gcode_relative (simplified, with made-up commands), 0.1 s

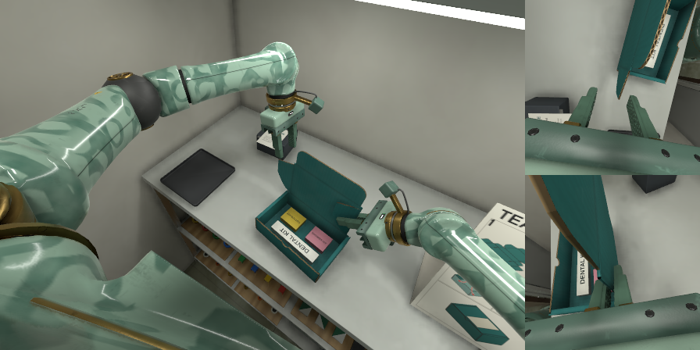R 454 10 970, 16 73 -66, 98 -22 -1, 7. L 526 216 1059, -5 -19 -98, -97 22 0, 46. Base. Camera 98 40 1488, 56 32 -76, 50 -87 0

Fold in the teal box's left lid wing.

T1 G91 G1 X0.0 Y0.0 Z0.0 A0.0 B0.0 C0.0 S0.0
T2 G91 G1 X5.2 Y-0.1 Z-18.1 A-0.5 B0.2 C-0.3 S45.7
